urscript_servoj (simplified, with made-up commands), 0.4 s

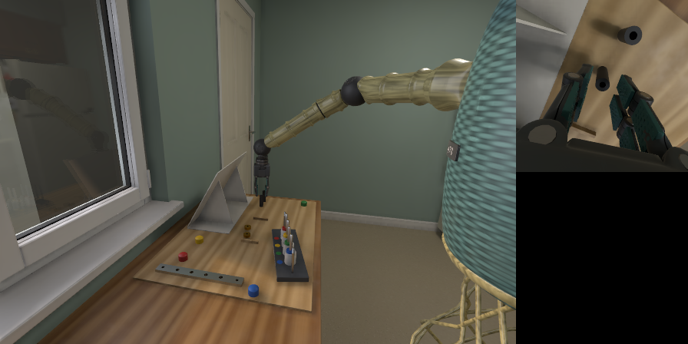R joints 94 51 47 66 -68 -55 -107, 818 -595 93, 0 0 -100, -91 -41 0, 36. Torso joints 825. Base. Camera 332 539 563, 39 -88 -28, -91 -41 1
servoj([1.6327, 0.8965, 0.8220, 1.1520, -1.1946, -0.9636, -1.8685])
rq_move(173)
set_torso([0.825])
set_base([0.000, 0.000, 0.0000])

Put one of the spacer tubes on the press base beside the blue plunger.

servoj([1.5481, 0.8949, 0.9006, 1.1145, -1.2323, -0.9590, -1.8644])
set_torso([0.826])
